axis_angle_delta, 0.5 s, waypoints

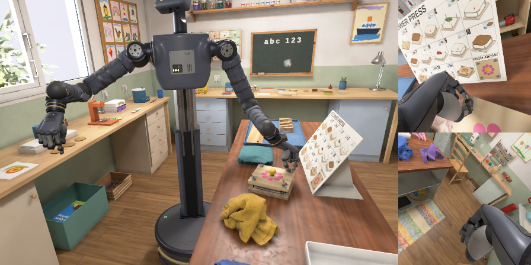R 577 -446 294, 0 0 -100, 100 0 0, 0, tips 21 44 80, 17 48 125, 6 43 74, -10 40 66, -22 39 60. L 424 461 75, 16 4 -99, 21 -98 0, 7, tips 16 -31 124, 15 -63 125, 6 -44 74, -10 -40 66, -21 -39 60. Base. Camera 1413 5 629, -94 4 -34, 6 100 -5

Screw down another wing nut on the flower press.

right position: 0.1 0.0 0.0; rotation: -0.99 -0.06 -0.12 0.1; thumb: 0.0 0.0 0.0; index: 0.0 0.0 0.0; middle: 0.0 0.0 0.0; ring: 0.0 -0.1 0.1; little: 0.0 0.0 0.0
left position: 0.2 0.0 0.0; rotation: 0.05 0.14 -0.99 67.8; gripper: 0.7; thumb: -0.1 -0.1 0.0; index: 0.0 0.1 0.0; middle: 0.0 0.0 0.0; ring: 0.0 0.0 0.0; little: 0.0 0.0 0.0
base: 0.0 0.0 0.0
